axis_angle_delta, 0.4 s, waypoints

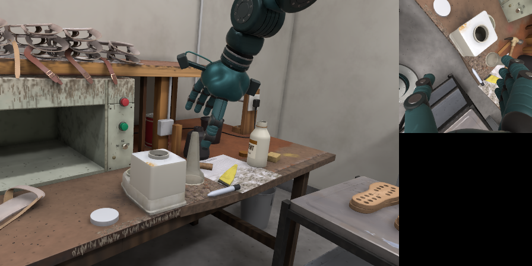R 486 359 240, 31 31 -90, 93 9 35, 114, tips 0 -66 147, 35 66 147, 12 66 147, -12 66 147, -35 66 147. Camera -178 375 383, 97 -1 -24, 1 -100 8

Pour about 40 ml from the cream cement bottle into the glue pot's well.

position: 9.4 -5.8 -2.3; rotation: 0.42 -0.08 -0.90 23.5; gripper: 10.7; thumb: 0.0 0.0 -0.2; index: 0.0 -0.2 0.0; middle: 0.0 -0.2 0.0; ring: 0.0 -0.2 0.0; little: 0.0 -0.2 0.0
